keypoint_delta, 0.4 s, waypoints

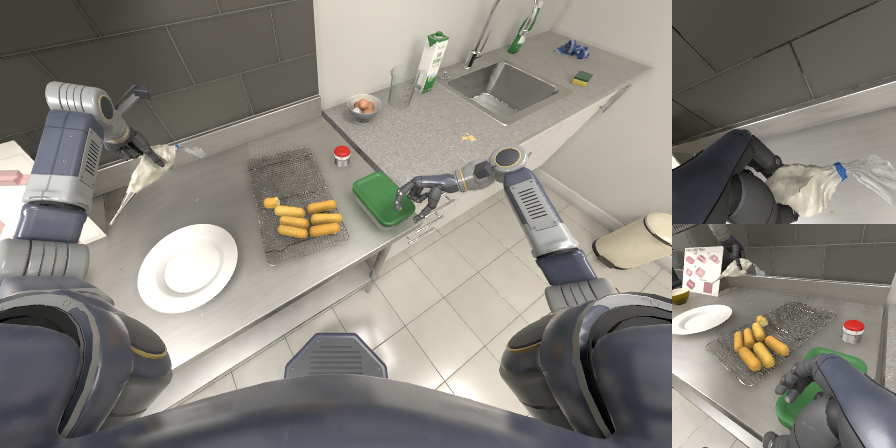R 193 502 351, -46 77 -45, -71 0 71, 40, tips 15 19 125, 24 74 126, 6 74 125, -10 40 66, -22 39 59. L -512 456 499, 17 99 4, 79 -11 -61, 6, tips 14 -27 125, 24 -48 125, 7 -48 126, -10 -42 60, -21 -40 55. Base. Head 0 58. Camera 640, 0 85 53, 100 0 0

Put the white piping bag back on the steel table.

R500500500500500500500500500t500500500i500499500m500500500r500500500l500500500 L452555528460507496465501485t502492498i499503499m499504498r500500500l500500500 B500500500
